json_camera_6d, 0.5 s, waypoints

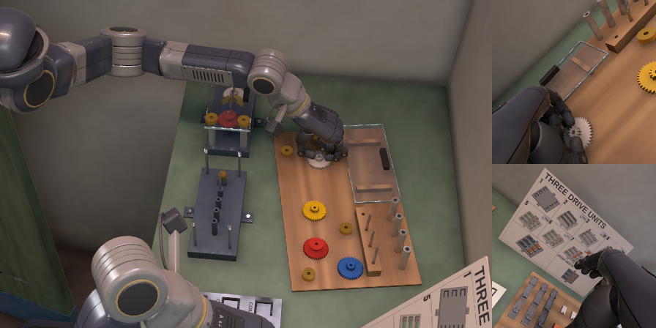R -7 245 915, -1 64 77, 100 8 -5, 96, tips 15 -12 123, 21 106 124, 4 106 125, -13 107 122, -28 104 102. L 151 -10 1514, 0 64 77, -98 -13 12, 7, tips 17 -31 107, 18 -63 108, 7 -43 74, -10 -40 66, -22 -39 59. Base. Camera 1166, 1 -64 -77
{"right": {"position": [-0.007, 0.245, 0.915], "rotation": [0.089, -0.767, 0.636, 0.996, 0.077, -0.047], "gripper": 0.096, "thumb": [0.015, -0.012, 0.123], "index": [0.021, 0.106, 0.124], "middle": [0.004, 0.106, 0.125], "ring": [-0.013, 0.107, 0.122], "little": [-0.028, 0.104, 0.102]}, "left": {"position": [0.151, -0.010, 1.514], "rotation": [-0.174, 0.756, -0.630, -0.985, -0.131, 0.115], "gripper": 0.007, "thumb": [0.017, -0.031, 0.107], "index": [0.018, -0.063, 0.108], "middle": [0.007, -0.043, 0.074], "ring": [-0.010, -0.040, 0.066], "little": [-0.022, -0.039, 0.059]}, "base": [0.000, 0.000, 0.000]}

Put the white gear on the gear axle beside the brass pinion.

{"right": {"position": [-0.007, 0.245, 0.915], "rotation": [0.090, -0.767, 0.636, 0.996, 0.077, -0.048], "gripper": 0.096, "thumb": [0.015, -0.012, 0.123], "index": [0.021, 0.106, 0.124], "middle": [0.004, 0.106, 0.125], "ring": [-0.013, 0.107, 0.122], "little": [-0.028, 0.104, 0.102]}, "left": {"position": [0.151, -0.010, 1.514], "rotation": [-0.174, 0.756, -0.631, -0.985, -0.131, 0.115], "gripper": 0.002, "thumb": [0.017, -0.032, 0.106], "index": [0.018, -0.058, 0.107], "middle": [0.007, -0.043, 0.075], "ring": [-0.010, -0.040, 0.066], "little": [-0.021, -0.040, 0.059]}, "base": [0.000, 0.000, 0.000]}
